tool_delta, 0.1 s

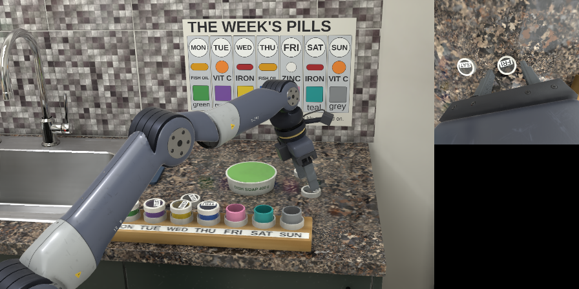R 184 637 1295, 30 95 9, 27 0 -96, 59. Base. Camera 1535, -2 39 92, 100 4 0

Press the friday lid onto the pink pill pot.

R500501516 B500500500
